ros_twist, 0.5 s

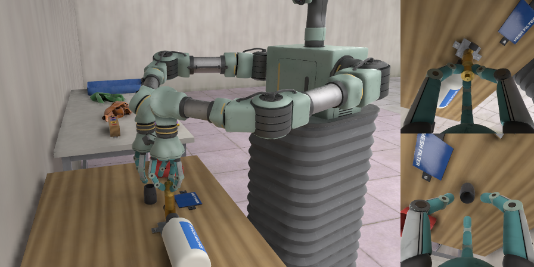R 541 -208 953, -1 0 -100, 96 -26 -1, 58, tips 0 -37 147, 32 18 146, -32 19 146. L 561 -28 992, 0 0 -100, -72 -69 0, 18, tips 0 18 146, 15 -7 145, -13 -9 145. Base. Camera 968 776 1433, -51 -80 -31, -84 54 -1

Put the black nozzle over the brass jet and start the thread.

right_twist: {linear: {x: 0.000, y: 0.000, z: -0.080}, angular: {x: 0.00, y: 0.00, z: 0.00}}
right_gripper: {position: 0.057}
right_thumb: {thumb_x: 0.000, thumb_y: 0.000, thumb_z: 0.000}
right_index: {index_x: 0.000, index_y: 0.000, index_z: 0.000}
right_middle: {middle_x: 0.000, middle_y: 0.000, middle_z: 0.000}
left_twist: {linear: {x: 0.003, y: 0.000, z: 0.010}, angular: {x: 0.00, y: -0.01, z: -0.02}}
left_gripper: {position: 0.022}
left_thumb: {thumb_x: -0.002, thumb_y: 0.040, thumb_z: 0.017}
left_index: {index_x: 0.066, index_y: -0.028, index_z: 0.043}
left_middle: {middle_x: -0.059, middle_y: -0.026, middle_z: 0.036}
cmd_vel: {linear: {x: 0.000, y: 0.000}, angular: {z: 0.000}}
